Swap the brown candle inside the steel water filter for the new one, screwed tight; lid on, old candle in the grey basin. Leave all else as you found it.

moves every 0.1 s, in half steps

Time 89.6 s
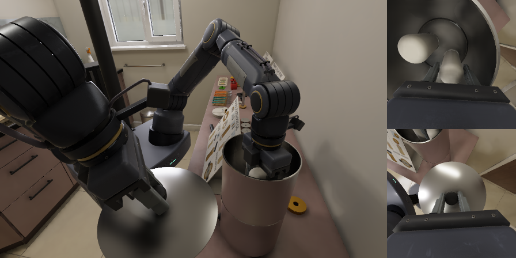C531 R485565303535593514537500407031e396505334 L537598338500600500544500410058e520520412

L499498503500388500500
L499498503500386500500
L499498503500388500500
L499498503500388500500
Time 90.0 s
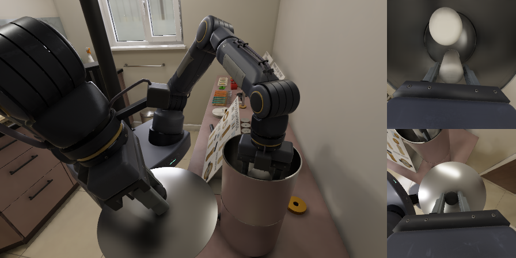C531 R485565303535593514537500407031e396505334 L537598338500600500596500473058e515518410

L499498503500386500500
L499498503500388500500
L501498502500388500500
L501500502500388500500
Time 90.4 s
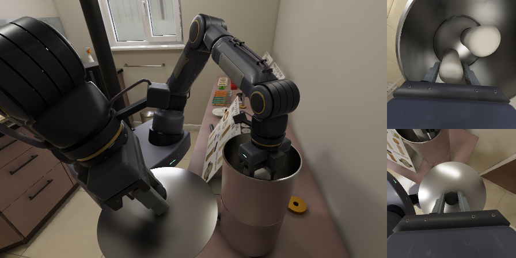C531 R484565303535593514537500407031e396505334 L537598338500600500585500553058e509516408

L499500503500386500500
L499498503500386500500
L499498503500388500500
L499498503500384500500
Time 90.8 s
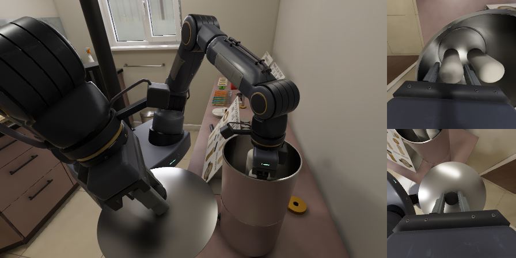C531 R484565303535593514537500407031e396505334 L537598338500600500518500598058e504515405

L500500504500384500500
L500500504500386500500
L499498503500388500500
L499498503500386500500
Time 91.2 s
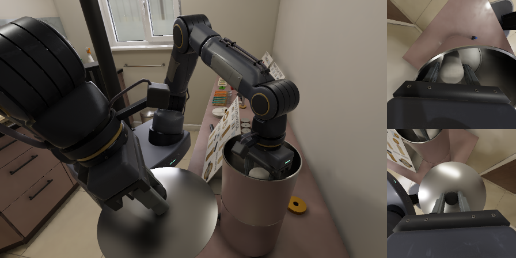C531 R484565303535593514537500407031e396505334 L537598338500600500438500579058e498515402

L499498503500396500500
L499500503500434500500
hold
L501498504499496498500
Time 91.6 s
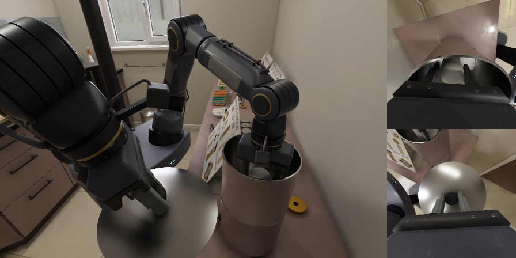C531 R484565302535593514537500407031e396505334 L537598338500600500413500549058e495515399

L500498504499500498460
L499498503498500501460
L499498503498500501460
L501498504500500500500
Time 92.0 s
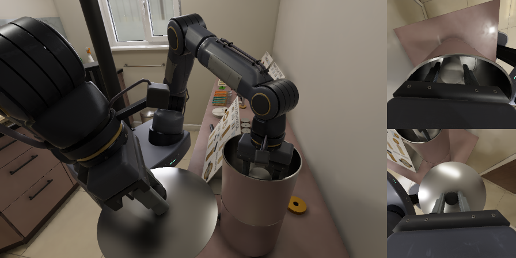C531 R484565303535593514537500407031e396505334 L537598338500600500412500548050e495515400

L500498504500500500460
L501498504500500500490
L501498502500508500490
L499498503500546500490
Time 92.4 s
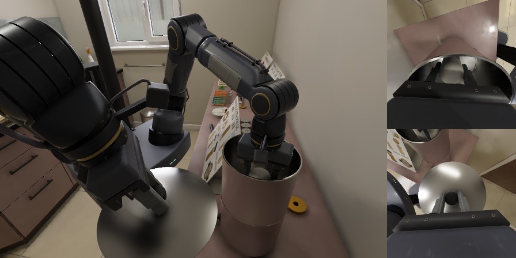C531 R484565303535593514537500407031e396505334 L537598338500600500415500553050e495515400

L499498503500590500500
L500498504500612500500
L500498504500612500500
L500498504500612500500
